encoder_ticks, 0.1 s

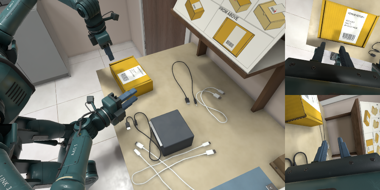R joints 91 66 -119 135 -30 -52 22, 491 -172 110, 93 35 -7, 6 3 100, 30. L joints 122 20 -110 92 112 -79 67, 479 54 156, 14 0 -99, 3 -100 1, 40. Torso joints 264. Base. Camera 371 -609 624, 22 62 -75, 91 -42 -8
3087,2801,694,3579,1701,1455,2296,30,3435,2275,802,3094,3327,1150,2816,40,264,0,0,2048

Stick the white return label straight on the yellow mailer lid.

3087,2801,694,3579,1702,1454,2296,30,3438,2280,803,3097,3329,1144,2814,40,264,0,0,2048
